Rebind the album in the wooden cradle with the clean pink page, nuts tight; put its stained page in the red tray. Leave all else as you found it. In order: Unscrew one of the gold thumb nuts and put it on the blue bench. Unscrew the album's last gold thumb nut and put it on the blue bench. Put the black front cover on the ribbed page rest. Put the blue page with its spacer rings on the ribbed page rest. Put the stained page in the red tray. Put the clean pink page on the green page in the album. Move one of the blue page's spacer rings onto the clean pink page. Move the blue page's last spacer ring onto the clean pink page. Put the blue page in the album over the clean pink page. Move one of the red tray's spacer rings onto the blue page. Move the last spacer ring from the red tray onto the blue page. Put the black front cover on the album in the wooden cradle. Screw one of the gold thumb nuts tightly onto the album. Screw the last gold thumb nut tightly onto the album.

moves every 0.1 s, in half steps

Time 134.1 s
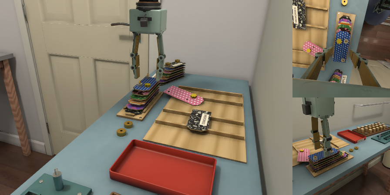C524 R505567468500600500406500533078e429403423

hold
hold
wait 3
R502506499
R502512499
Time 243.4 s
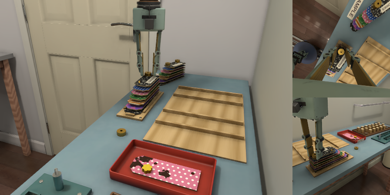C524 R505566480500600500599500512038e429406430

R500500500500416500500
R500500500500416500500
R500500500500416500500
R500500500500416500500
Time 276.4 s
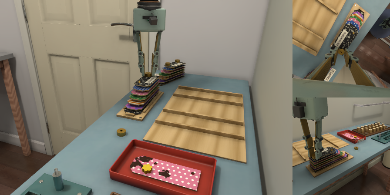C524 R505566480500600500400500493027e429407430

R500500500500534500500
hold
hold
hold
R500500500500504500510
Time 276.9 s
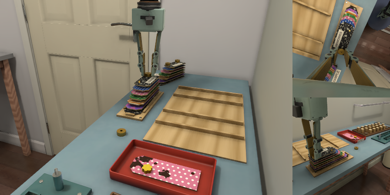C524 R505566480500600500401500513027e429407430

hold
hold
hold
hold
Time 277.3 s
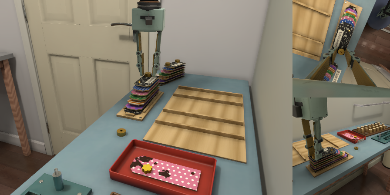C524 R505566480500600500401500515038e429407430

hold
hold
hold
R500502500
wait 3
R500490500
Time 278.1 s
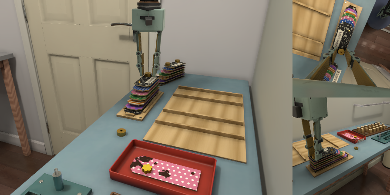C524 R505567480500600500401500515038e429407430

R500480500
R498474494500496500500
R496478482500492500500
R490482459500484500500
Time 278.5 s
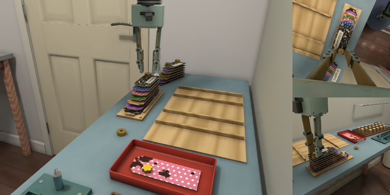C524 R505563479500600500401500513038e427404428

R483486434500478500500
R475492405500472500500
R469496388500468500500
R466498378498466501500
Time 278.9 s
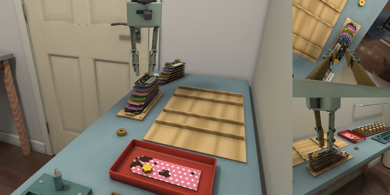C524 R500561461501600501400501493038e423397417

R467498376498464501500
R467500376496464501500
R467500374497466503500
R467500376496466501500
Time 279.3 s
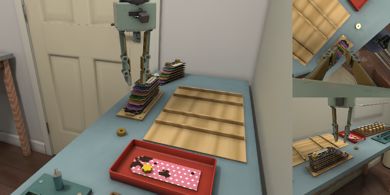C524 R495560438501600502404502471038e418390403

R469500375496466501500
R468502384496466501500
R474510395494468502500
R478526412494468502500
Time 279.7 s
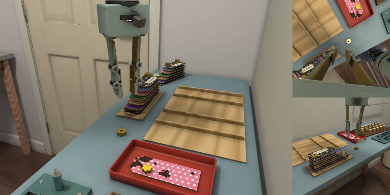C524 R488561411501600502415502447038e414386391

R483542434494470502500
R490562459494472502500
R494574477496474501500
R496574489496478501500
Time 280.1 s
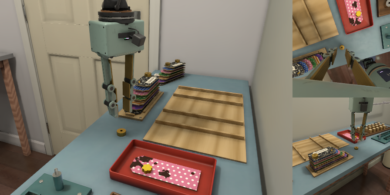C524 R485573401500600501428501430038e421389387

R499562496497484499500
R500542500497492499500
R500526500
R500512500
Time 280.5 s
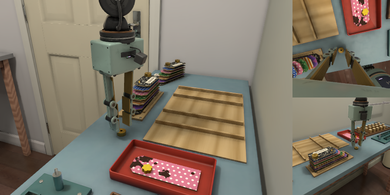C524 R485582401500600500434500425038e429395389

hold
hold
hold
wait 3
R502508499
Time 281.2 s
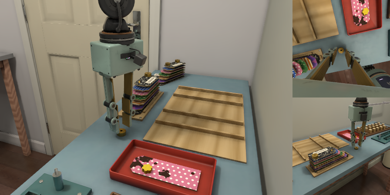C524 R485583401500600500434500425038e429395389

R503514501
R501518502
R500516500
R500514500
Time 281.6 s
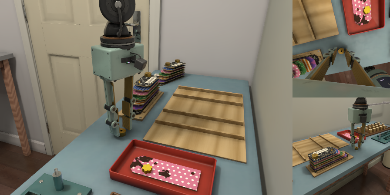C524 R485586401500600500434500425038e432397390

R500514500
hold
hold
hold
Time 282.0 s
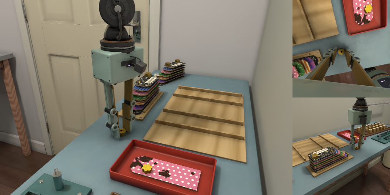C524 R485588401500600500434500425038e433398390

R500500500500500500485
hold
hold
hold
hold
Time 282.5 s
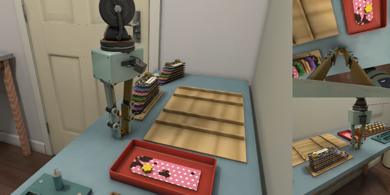C524 R485588401500600500434500425028e433398390

hold
R500500500500500500494
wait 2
R500490500
R500478500500498500500
R500460500500492500500
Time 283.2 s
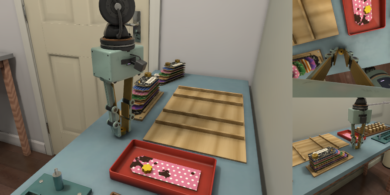C524 R485586401500600500434500425028e432396390

R502444499500484500500
R500422500500476500500
R501412502500470500500
R502416512501470502500
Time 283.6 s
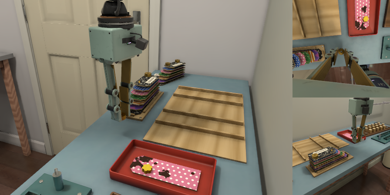C524 R485571401501600500447501415028e420389388

R506430523499470503500
R510450541499470503500
R512466559501468502500
R519482580501468502500
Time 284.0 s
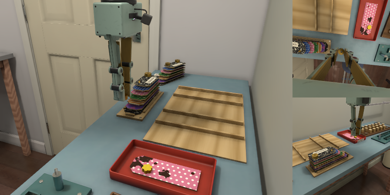C524 R487559408500600499466499406028e412385390

R522494598502466499500
R524500612502464499500
R526502616504462499500
R526502616504462501500
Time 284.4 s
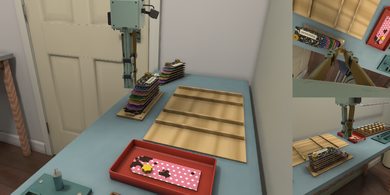C524 R491558430500600498491498400028e416389401

R524502612504464501500
R522504600504466499500
R520506586506470498500
R515512567506476498500
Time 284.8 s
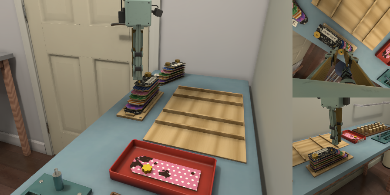C524 R495559449500600498513498401028e419394413

R510516547504480501500
R507520527504484499500
R504516511504490499500
R501508504
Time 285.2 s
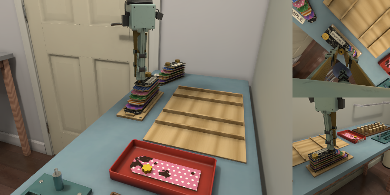C524 R497562458500600499527499404028e422397417

hold
hold
hold
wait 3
R497504499
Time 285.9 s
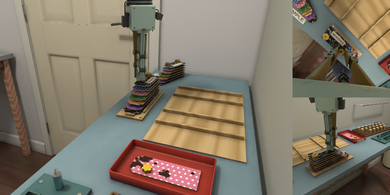C524 R497563458500600500527500404028e422396416

R497508499
R498510501
R500508500
R500508500
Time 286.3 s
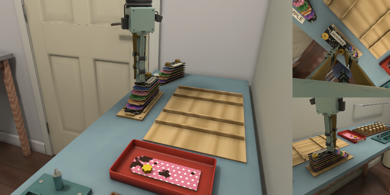C524 R497565458500600500527500404028e423397417

R500506500
R500504500
hold
R500500500
hold
R500500500500506500490
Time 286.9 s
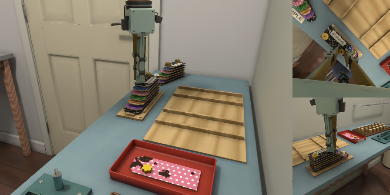C524 R497565458500600500527500404028e423397417

R500500500500534500500
R500500500500564500500
R500500500500580500500
R500500500500584500500
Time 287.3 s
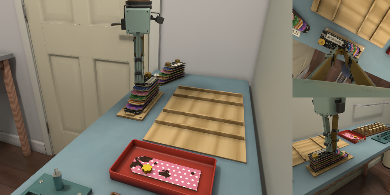C524 R497565458500600500497500400027e423397417

R500500500500584500500
R500500500500584500500
R500500500500584500500
R500500500500584500500
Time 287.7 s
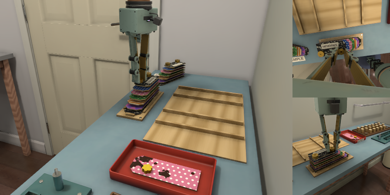C524 R497565458500600500435500424027e423397417

R500500500500584500500
R500500500500584500500
R500500500500584500500
R500500500500584500500
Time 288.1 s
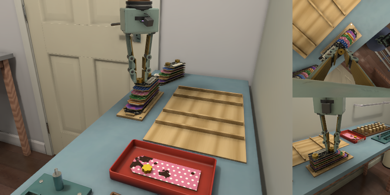C524 R497565458500600500403500475027e423398417

R500500500500584500500
R500500500500584500500
R500500500500584500500
R500500500500584500500
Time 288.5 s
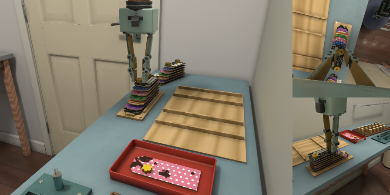C524 R497565458500600500406500534027e424398417

R500500500500584500500
R500500500500584500500
R500500500500584500500
R500500500500584500500
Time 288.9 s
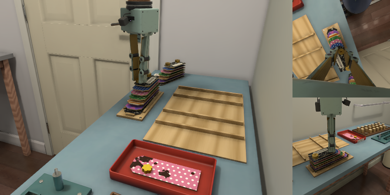C524 R497565458500600500442500582027e424398417

R500500500500584500500
R500500500500584500500
R500500500500584500500
R500500500500584500500
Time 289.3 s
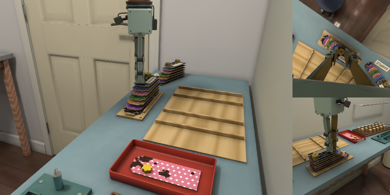C524 R497565458500600500499500600027e424398417

R500500500500584500500
R500500500500584500500
R500500500500584500500
R500500500500584500500
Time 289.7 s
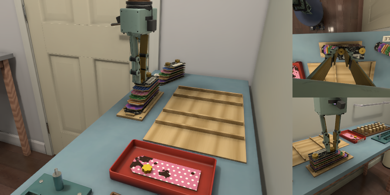C524 R497565458500600500556500583027e424398417

R500500500500584500500
R500500500500586500500
R500500500500584500500
R500500500500584500500
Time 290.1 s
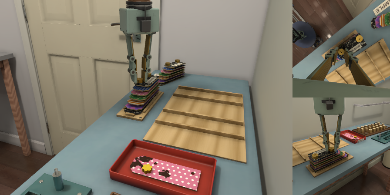C524 R497565458500600500593500536027e424397417

R500500500500584500500
R500500500500584500500
R501500502500584500500
R501500502500584500500
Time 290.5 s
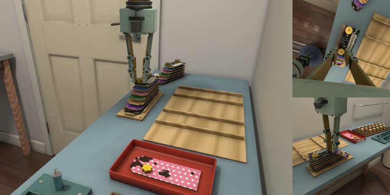C524 R497565458500600500597500476027e424397417

R500500500500584500500
R500500500500584500500
R500500500500564500500
R500500500500530500500
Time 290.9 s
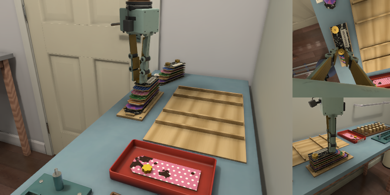C524 R497566458500600500570500428027e424398417

R500500500500508500500
hold
hold
R500500500500500500510
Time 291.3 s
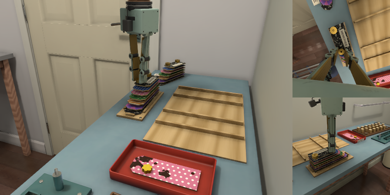C524 R497566458500600500567500426027e424398417

hold
hold
hold
hold
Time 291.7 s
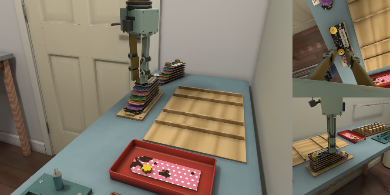C524 R497565458500600500567500426038e424398417

R500500500500480500500
R500500500500446500500
R500500500500422500500
R500500500500416500500
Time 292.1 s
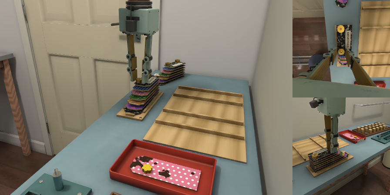C524 R497566458500600500590500457038e424398417

R500500500500416500500
R500500500500416500500
R500500500500416500500
R500500500500416500500
